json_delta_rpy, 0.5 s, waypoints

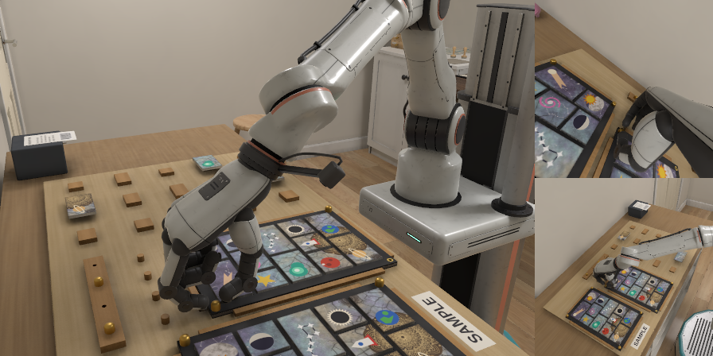R 734 303 28, 0 0 -100, 100 -4 0, 3, tips 24 49 155, 25 85 157, 9 62 105, -14 57 93, -30 55 84. Base. Camera 910 820 442, -41 -82 -39, -89 45 0

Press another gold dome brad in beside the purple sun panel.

{"arm": {"position": {"x": 30.5, "y": -31.0, "z": 30.1}, "grip": 0.03, "thumb": {"thumb_x": 0.0, "thumb_y": -1.0, "thumb_z": 0.0}, "index": {"index_x": 0.0, "index_y": 1.0, "index_z": 0.0}, "middle": {"middle_x": -0.3, "middle_y": 0.6, "middle_z": 0.2}, "ring": {"ring_x": -0.1, "ring_y": 0.1, "ring_z": 0.2}, "little": {"little_x": 0.6, "little_y": 0.0, "little_z": -0.2}}, "base": {"forward": -0.1, "left": -0.2, "turn_left": 0.0}}
